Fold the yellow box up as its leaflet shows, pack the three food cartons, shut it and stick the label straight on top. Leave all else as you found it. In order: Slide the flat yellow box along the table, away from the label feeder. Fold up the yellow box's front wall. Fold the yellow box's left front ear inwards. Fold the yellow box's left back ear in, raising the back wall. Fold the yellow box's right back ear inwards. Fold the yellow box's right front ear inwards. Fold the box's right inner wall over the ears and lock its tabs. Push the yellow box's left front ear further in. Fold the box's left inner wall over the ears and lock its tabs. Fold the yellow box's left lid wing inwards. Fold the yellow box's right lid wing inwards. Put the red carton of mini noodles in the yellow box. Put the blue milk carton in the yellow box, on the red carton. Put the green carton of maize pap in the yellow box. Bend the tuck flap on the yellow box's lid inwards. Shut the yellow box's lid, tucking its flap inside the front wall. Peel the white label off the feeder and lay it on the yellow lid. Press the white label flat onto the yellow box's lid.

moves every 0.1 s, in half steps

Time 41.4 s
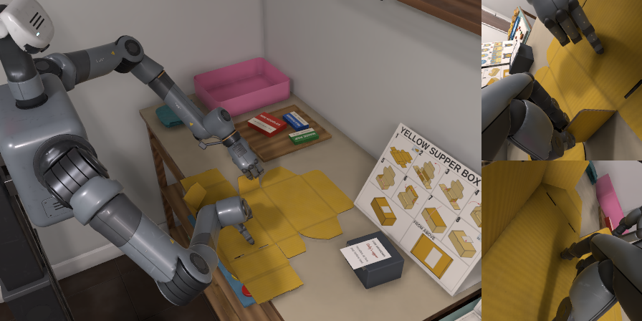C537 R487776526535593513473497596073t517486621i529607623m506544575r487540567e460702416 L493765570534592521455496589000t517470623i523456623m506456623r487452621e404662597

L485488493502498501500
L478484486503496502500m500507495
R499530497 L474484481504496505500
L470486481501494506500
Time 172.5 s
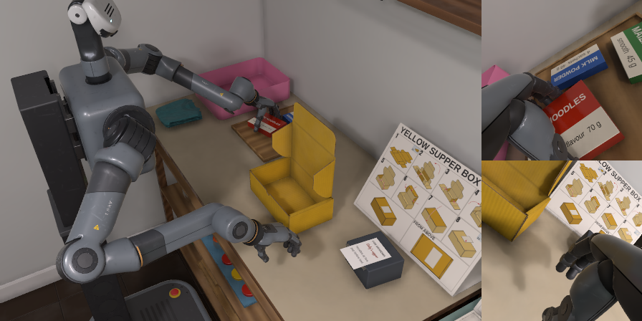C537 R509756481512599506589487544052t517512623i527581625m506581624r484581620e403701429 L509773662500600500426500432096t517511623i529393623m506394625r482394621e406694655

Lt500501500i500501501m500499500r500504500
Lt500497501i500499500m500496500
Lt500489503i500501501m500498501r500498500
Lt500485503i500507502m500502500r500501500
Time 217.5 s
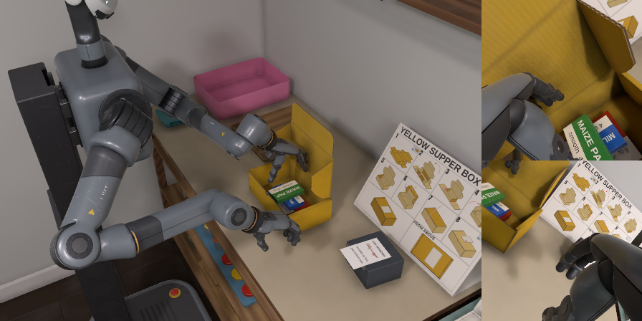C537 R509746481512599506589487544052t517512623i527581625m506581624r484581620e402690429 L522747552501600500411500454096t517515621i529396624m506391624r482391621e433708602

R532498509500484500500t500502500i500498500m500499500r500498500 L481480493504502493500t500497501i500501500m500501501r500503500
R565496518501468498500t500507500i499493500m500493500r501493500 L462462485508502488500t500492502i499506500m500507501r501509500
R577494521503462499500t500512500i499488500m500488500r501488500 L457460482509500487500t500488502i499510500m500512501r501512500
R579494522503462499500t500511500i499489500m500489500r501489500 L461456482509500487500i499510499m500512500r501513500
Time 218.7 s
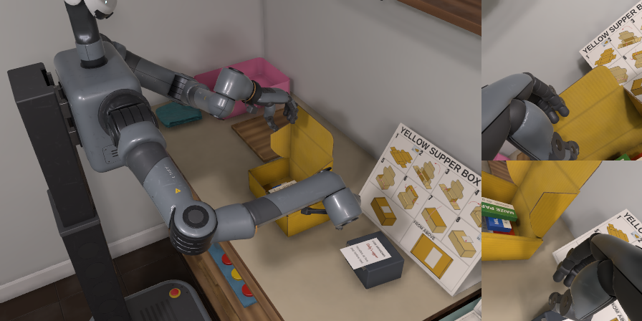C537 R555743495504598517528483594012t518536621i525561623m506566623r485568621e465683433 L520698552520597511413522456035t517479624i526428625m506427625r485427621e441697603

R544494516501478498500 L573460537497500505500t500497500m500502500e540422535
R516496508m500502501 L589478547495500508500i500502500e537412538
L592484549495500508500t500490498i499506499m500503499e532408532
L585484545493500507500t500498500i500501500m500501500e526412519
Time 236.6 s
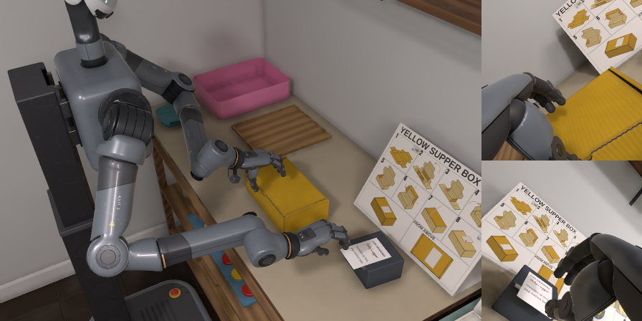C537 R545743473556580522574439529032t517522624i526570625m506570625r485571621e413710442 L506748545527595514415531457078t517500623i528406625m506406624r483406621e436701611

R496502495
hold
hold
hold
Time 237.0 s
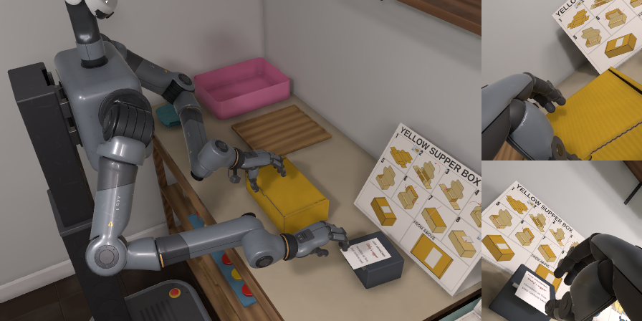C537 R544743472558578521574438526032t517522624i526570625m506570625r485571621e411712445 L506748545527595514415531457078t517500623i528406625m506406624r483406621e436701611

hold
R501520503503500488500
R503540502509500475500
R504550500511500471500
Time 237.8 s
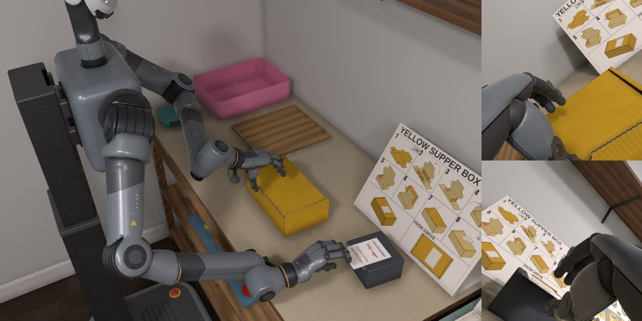C537 R550758474580552529549415518032t517522624i526571625m506571625r485571621e425708438 L506748545527595514415531457078t517500623i528406625m506406624r483406621e436701611

R529512511503500492500
R525504509
R522502510
R523502508
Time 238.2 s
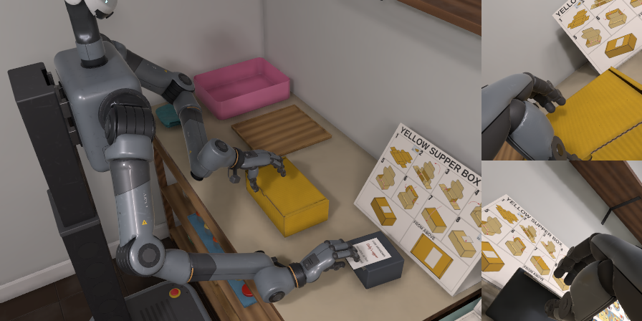C537 R556759476581550529547414517032t517522624i526571625m506571625r485571621e431711440 L506748545527595514415531457078t517500623i528406625m506406624r483406621e436701611

R523502508
R514500504
hold
hold
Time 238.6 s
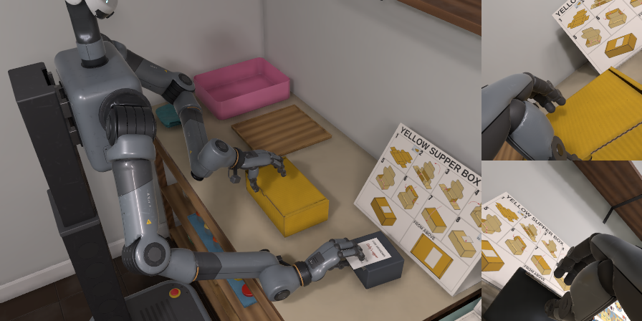C537 R558759477581550529547414517032t517522624i526571625m506571625r485571621e434712442 L506748545527595514415531457078t517500623i528406625m506406624r483406621e436701611

hold
R502504501t499504500i500495500m500497500r500498500
R504510500501500498500t499506500i499493500m500495500r500496500
Rt500506500i499493500m500495500
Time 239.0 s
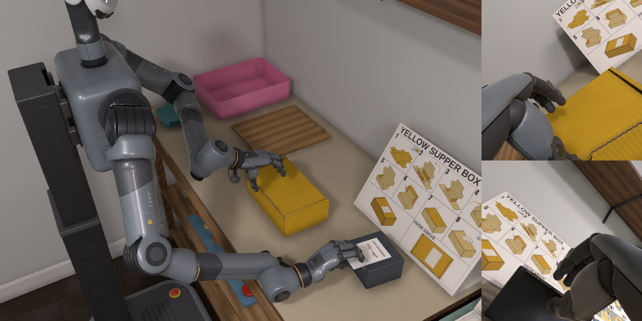C537 R559761477582550529547413517023t517527624i525565625m506567625r485569621e435712442 L506748545527595514415531457078t517500623i528406625m506406624r483406621e436701611

R502502501t500505500i499493500m500495500r500496500
Rt500505500i499493500m500495500r500496500
Rt500505500i499493499m500495500r500496500
Rt500505500i499492499m500495500r500496500
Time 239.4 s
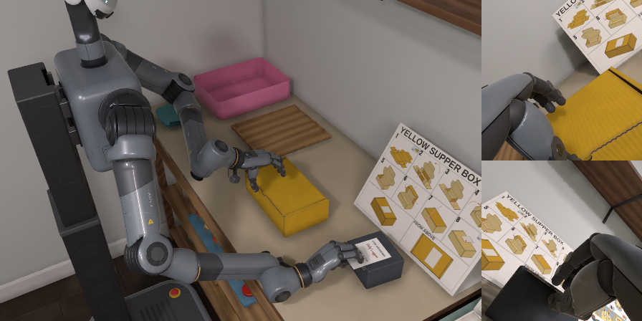C537 R559761477582550529547413517010t517533624i524557625m506561625r486564621e435712442 L506748545527595514415531457078t517500623i528406625m506406624r483406621e436701611

Rt500505500i499493500m500495500r500496500
Rt500505500i500498500m500495500r500496500
Rt500506500i500501499m500495500r500496500
Rt500501500m500494500r500496500
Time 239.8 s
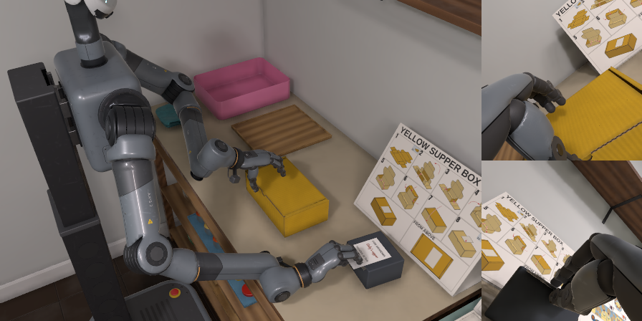C537 R558760477582549529547413517002t517537624i524556626m506555625r486559621e435712442 L506748545527595514415531457078t517500623i528406625m506406624r483406621e436701611

Rt500504498i499492497m500499499r501493500
Rt501508497i499489497m500499498r501489500
R502500501t501513496i499488497m500498498
R500494500
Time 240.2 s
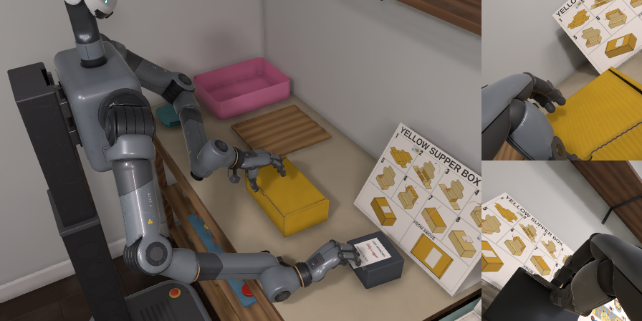C537 R559760477582549529546413517000t516538623i524553625m506554624r487551622e435712442 L506748545527595514415531457078t517500623i528406625m506406624r483406621e436701611

R498488499t502512496i499489496r500497499
R497480498r500496498
R490468496
R482458495i499491497
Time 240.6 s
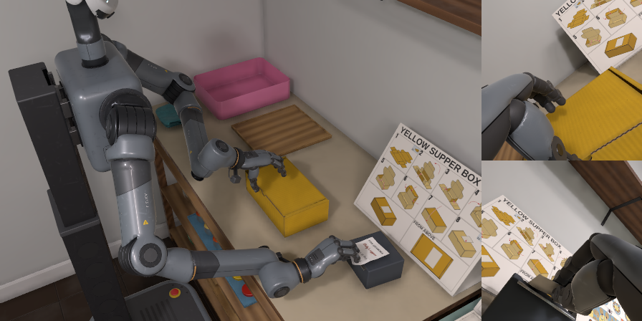C537 R557754477582550529547413517000t516540623i524551625m506555624r487548620e432711441 L506748545527595514415531457078t517500623i528406625m506406624r483406621e436701611

R477452492t502509497m500497499
R473450490
R471450489e458480480
R470448491e457478482
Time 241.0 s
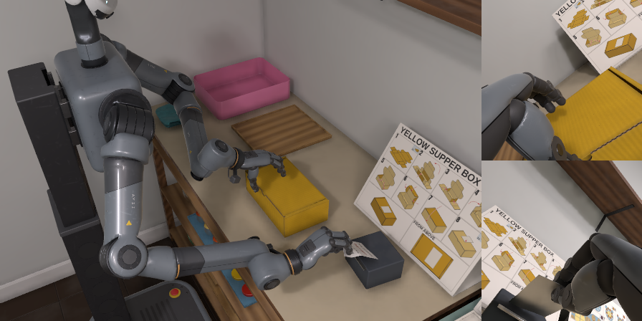C537 R551743474582550529547413517000t516539623i524550625m506554624r487547620e423707437 L506748545527595514415531457078t517500623i528406625m506406624r483406621e436701611

R470450491500500500500e458480488
R480470494e474488493
hold
hold
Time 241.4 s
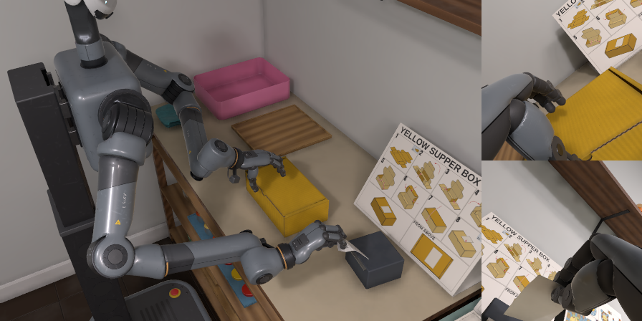C537 R548738473582550529547413517000t516539623i524550625m506554624r487547620e417705435 L506748545527595514415531457078t517500623i528406625m506406624r483406621e436701611

Ri499493498m500496498
hold
hold
Re505490492
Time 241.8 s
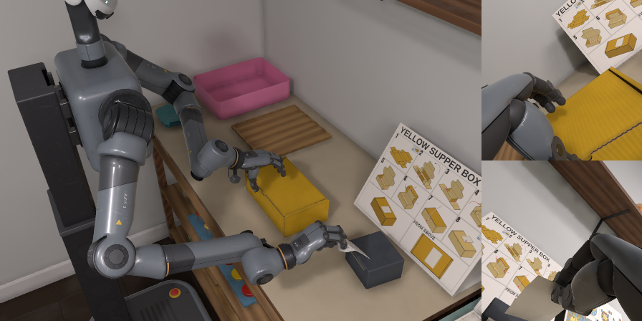C537 R548738473582550529547413517000t516539623i524550625m506554624r487547620e417705435 L506748545527595514415531457078t517500623i528406625m506406624r483406621e436701611

Re514474478
Re523462467
R501500498e530454464
R500498500e537450464
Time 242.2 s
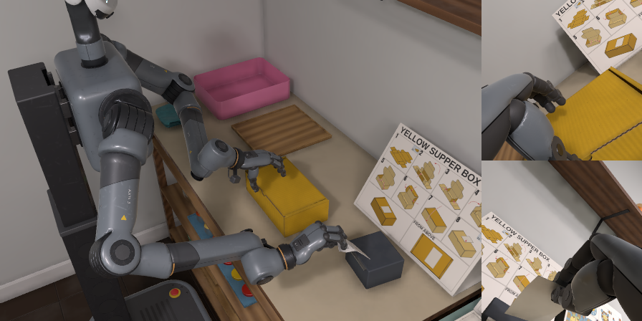C537 R548738473582550529547413517000t516539623i524550625m506554624r487547620e422697429 L506748545527595514415531457078t517500623i528406625m506406624r483406621e436701611

Re542446468
Re547444471
Re554442475
R501500498e541454484
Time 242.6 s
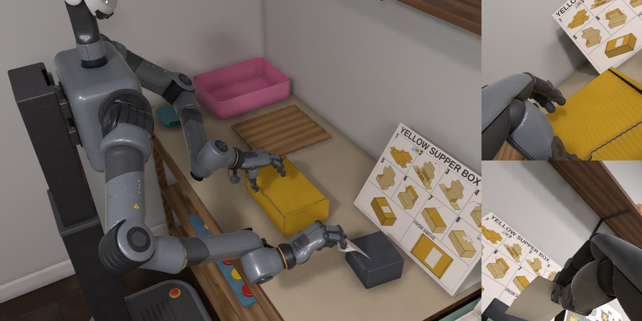C537 R548738473582550529547413517000t516539623i524550625m506554624r487547620e432685422 L506748545527595514415531457078t517500623i528406625m506406624r483406621e436701611

Re520478494
Rt503510497i500495498m500496497
hold
hold
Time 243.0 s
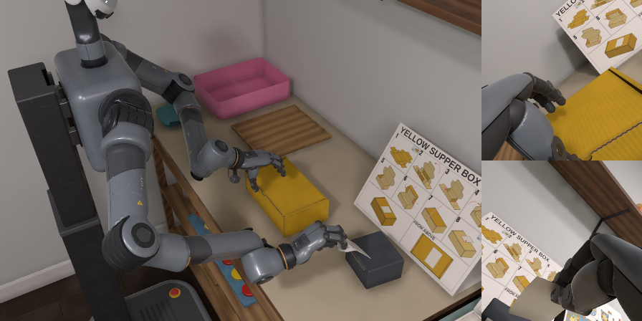C537 R548738473582550529547413517000t516539623i524549624m506554623r487547620e435682422 L506748545527595514415531457078t517500623i528406625m506406624r483406621e436701611

R486490541503496492500 L506498513502512504500t500498500i500501500m500501500
R474480581507492485500 L513498527506526509500t500492500i499507500m500507500r501506500
R470474595507490481500e500530512 L515496536507532512500t500487500i499512500m500512500r501511500
R470472595507488481500 L515496536507532512500t500487500i499512500m500512500r501511500
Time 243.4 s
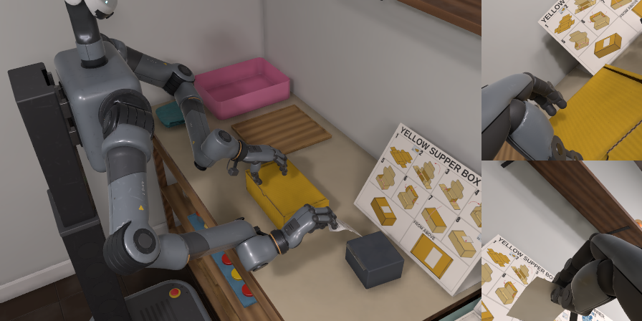C537 R543733490585539536536408515000t516538623i524549624m506554623r487547620e434687423 L509747551523596514407526475060t517491623i527415625m506415624r484414621e436697619

R471474593509488482500 L515496533507532512500t500488500i499512500m500512500r501511500
R471478590508488484500 L514496530507532512500t500490500i499512500m500512500r501512500e499460547
R466482590506490487500 L514496530507530512500t500491500i499512500m500512500r501512500
R463488592504494490500 L515496533507530512500t500491500i499512500m500512500r501512500
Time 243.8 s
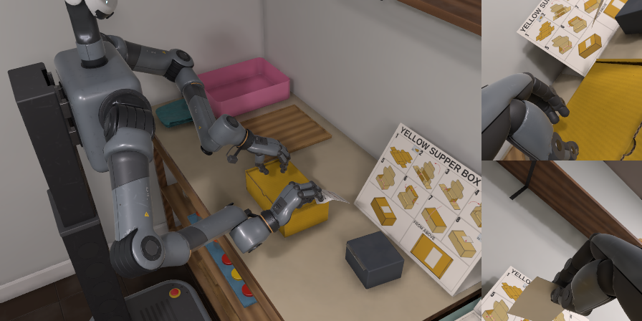C537 R536728510586528544525404512000t516538623i524549624m506554623r487547620e434695428 L512747557518597514402518500033t517479623i526430625m506430625r485428621e435689629

R457496594502496494500e499542528 L515496533507532512500t500491500i499506500m500505500r501506500
R454500591e496540528 L515496533507532512500t500492500i500505500m500505500r501506500
R453502589e490544534 L513496532507530512500t501497499i500504499
R453504589e489546540 L514496530507530512500t502486496i499511497m500507498
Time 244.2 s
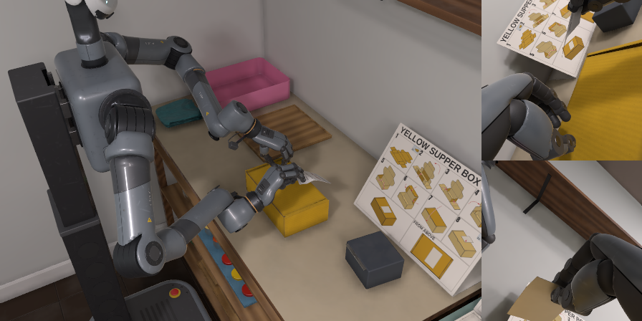C537 R525728530586526544523403512000t516538623i524549624m506554623r487547620e432705435 L514746565513598516403509525017t517471623i525438624m506436625r486435621e435681636

R452504590e491546544 L514496530507532512500t500501500i500501500m500501500
R455506585499498502500e488542545 L514496530507532512500t500492498i500504499m500502499
R476516560494498513500e484528533 L515498533507530512500t499505502i500495501m500498501
R495530530488500526500e478514519 L516496531508530510500i500496501
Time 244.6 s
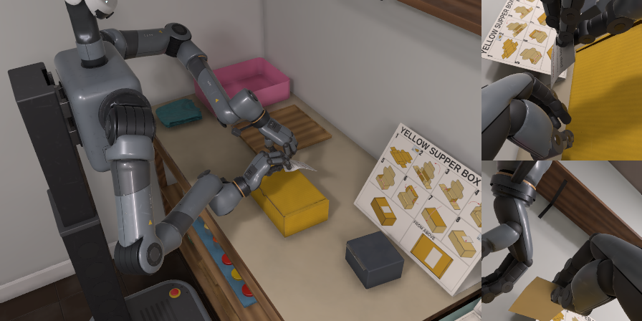C537 R518731546584533543529406515000t516538623i524549624m506554623r487547620e429714444 L518746572509598519412499547011t517466622i525440624m506438624r486436621e435671640

R505536515485500531500 L515496529510530511500
R502536511484498528500 L514496530509530513500
R497534505491498518500 L514496530507532512500
R493532500 L514496530505530510500
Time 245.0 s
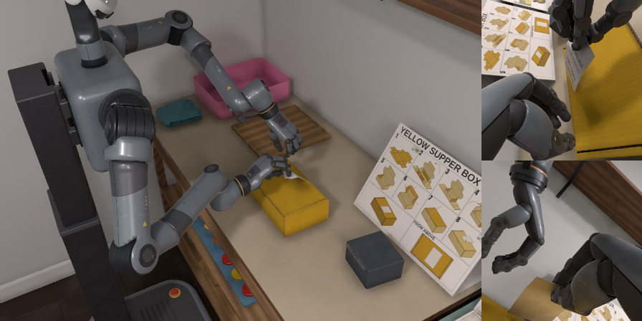C537 R518740548577550540544413523000t516538623i524549624m506554623r487547620e425716447 L521745579506597523426489567016t517470624i525437625m506437624r486436621e438660639

R487534494500500500500 L507498519505518508500
R483532489
R480532487503500495500
R481532488504500493500
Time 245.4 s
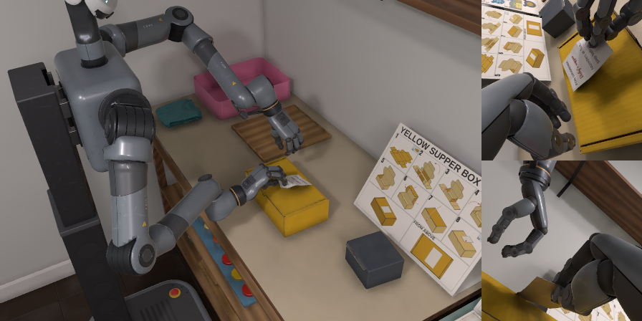C537 R514747546578547541542412522000t516538623i524549624m506554623r487547620e424716446 L521745580505597524430486570016t517470624i525437625m506437624r486436621e439656638

R484534492504500490500 L500500500
R487532494504500490500
R492520497
R498506499501500498500
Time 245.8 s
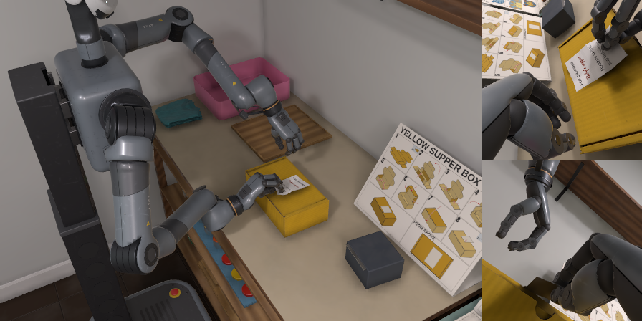C537 R512752545580542542538409520000t516538623i524549624m506554623r487547620e426716447 L521745580505597524430486570016t517470624i525437625m506437624r486436621e439656638

hold
hold
R498500499500508500500
R498500499500512500500
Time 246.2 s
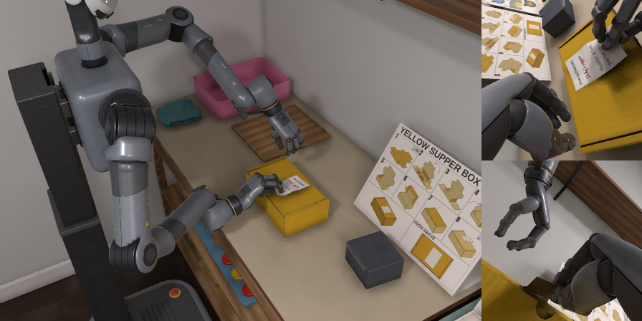C537 R512752545581542540538409519000t516538623i524549624m506554623r487547620e425717448 L521745580505597524430486570016t517470624i525437625m506437624r486436621e439656638

R498500499500508500500
R500500500500504500500
hold
hold
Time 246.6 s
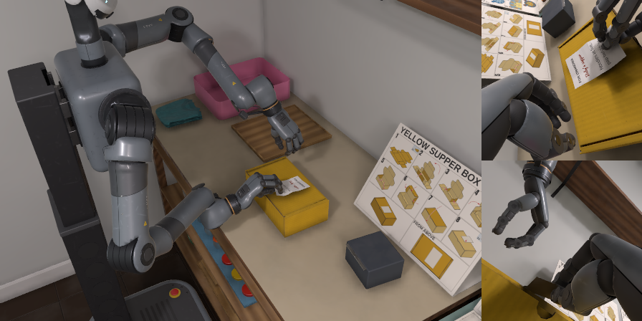C537 R512752544583542537539409517000t516538623i524549624m506554623r487547620e423718449 L521745580505597524430486570016t517470624i525437625m506437624r486436621e439656638

L515508462e520506472
L527518425e537520445
L532522409e540528433
L530522412e537530431
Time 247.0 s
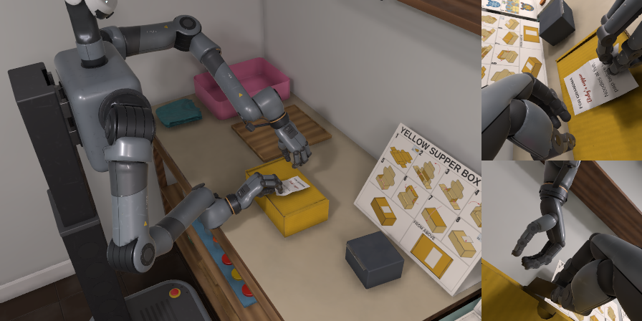C537 R512752544583542537539409517000t516538623i524549624m506554623r487547620e423718449 L527749565504597524430486570016t517470624i525437625m506437624r486436621e446660628

L522520431e525522442
L514520456499502497500
L507522481
L502522494
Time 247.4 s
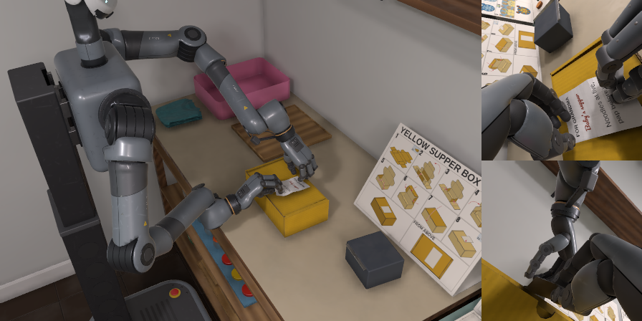C537 R512752544583542537539409517000t516538623i524549624m506554623r487547620e423718449 L530754557505597524431486571016t517470624i525437625m506437624r486436621e450665618

L500512500
hold
hold
hold
